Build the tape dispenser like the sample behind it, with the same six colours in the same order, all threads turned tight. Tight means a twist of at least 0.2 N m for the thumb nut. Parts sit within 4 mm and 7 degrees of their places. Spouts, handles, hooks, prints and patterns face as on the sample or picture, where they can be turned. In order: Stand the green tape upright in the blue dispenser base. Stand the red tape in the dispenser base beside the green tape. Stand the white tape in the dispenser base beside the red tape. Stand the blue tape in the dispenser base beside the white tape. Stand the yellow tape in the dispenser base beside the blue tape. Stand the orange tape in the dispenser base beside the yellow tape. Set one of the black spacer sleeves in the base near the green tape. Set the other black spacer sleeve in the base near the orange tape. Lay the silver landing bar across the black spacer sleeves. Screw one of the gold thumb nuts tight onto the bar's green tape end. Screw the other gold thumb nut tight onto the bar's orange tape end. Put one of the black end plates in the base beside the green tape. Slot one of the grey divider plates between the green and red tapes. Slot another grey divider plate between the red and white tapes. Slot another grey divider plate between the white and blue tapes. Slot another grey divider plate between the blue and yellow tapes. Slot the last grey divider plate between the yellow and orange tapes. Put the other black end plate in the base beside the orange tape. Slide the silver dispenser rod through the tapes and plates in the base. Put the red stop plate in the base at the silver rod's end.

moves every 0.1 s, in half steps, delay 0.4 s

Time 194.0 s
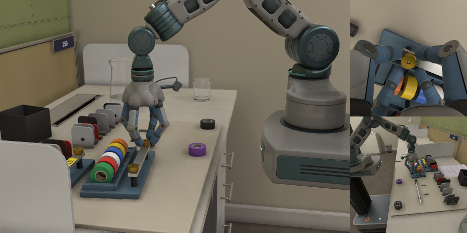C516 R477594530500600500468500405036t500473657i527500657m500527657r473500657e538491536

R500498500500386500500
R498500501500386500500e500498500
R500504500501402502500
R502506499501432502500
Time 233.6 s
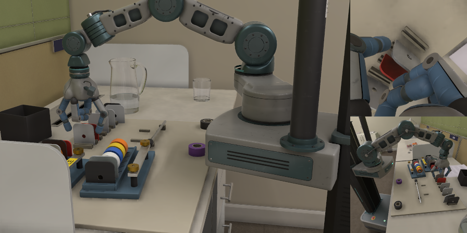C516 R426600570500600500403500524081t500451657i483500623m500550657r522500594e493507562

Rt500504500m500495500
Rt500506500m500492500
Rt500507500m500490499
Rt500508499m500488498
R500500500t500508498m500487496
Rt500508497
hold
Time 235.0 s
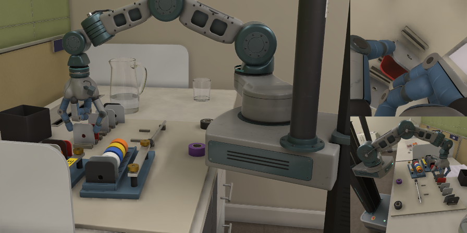C516 R426598570500600500403500524065t500459658i483500623m500543658r522500594e493506562

R541486404500494497500
R543496400502494499500
R543500397500492500500e534486455
R544498398
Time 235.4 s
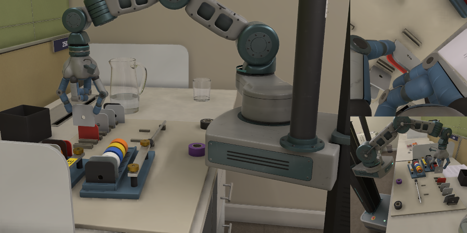C516 R430581560499600500402499522065t500459658i483500623m500543658r522500594e501496557

R544500398499494498500
R544500398499492498500
R543500397499492498500
R544500401500494500500
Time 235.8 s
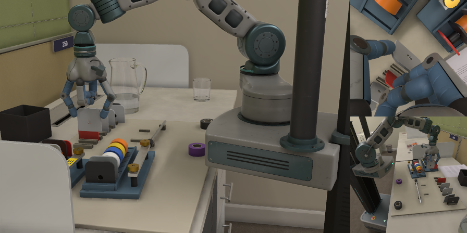C516 R438580542499600501402499517065t500459658i483500623m500543658r522500594e507493549

R539500411500494500500
R533498423499494498500
R525500444499496498500
R514500466
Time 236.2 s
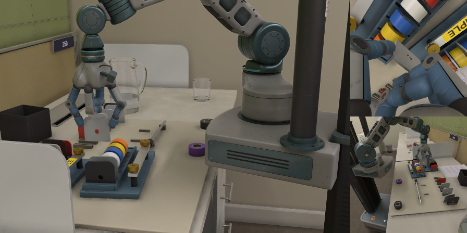C516 R447580520499600501401499513065t500459658i483500623m500543658r522500594e512489540

R508500484
R502500496
hold
hold
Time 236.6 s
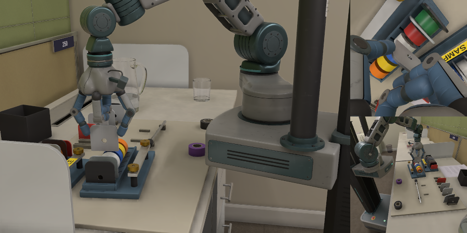C516 R455580504500600501400500509065t500459658i483500623m500543658r522500594e514488534

hold
R500504500498498501500
R502510499e506508501
R502518499
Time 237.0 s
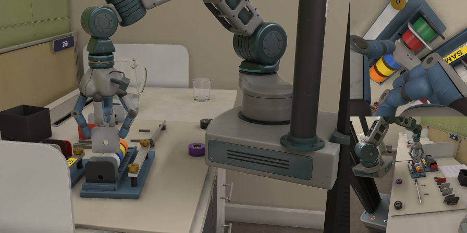C516 R455580502500600501400500509065t500459658i483500623m500543658r522500594e514488533

R500526500
R500534500
R501540502
R500532500
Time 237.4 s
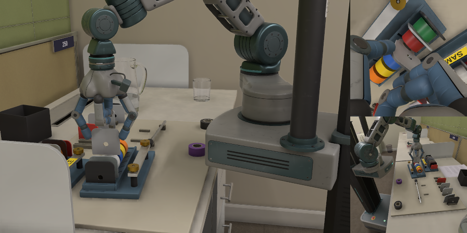C516 R456582501499600500400499508065t500459658i483500623m500543658r522500594e515489533

R498518501
R500508500
hold
hold
